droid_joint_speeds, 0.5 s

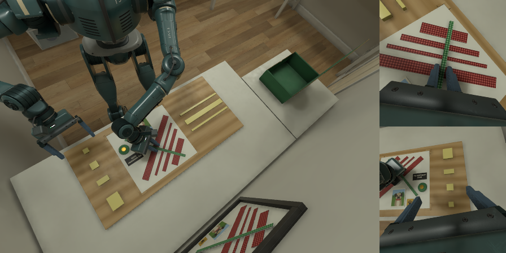R joints 78 70 -79 122 -114 61 35, 488 -244 156, 55 22 -81, 37 -93 0, 110. L joints 74 -6 -91 54 -133 96 115, 569 20 28, 32 45 -84, 80 -59 -2, 18. Torso joints 364. Base. Camera 754 -11 802, -27 26 -93, 39 91 15

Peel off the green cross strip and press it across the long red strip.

[0.00, 0.00, 0.00, 0.00, 0.00, 0.00, 0.00, 0.00, 0.01, 0.00, 0.00, 0.01, 0.00, 0.01, 0.00, 1.00, 0.000, 0.000, 0.000, 0.000]
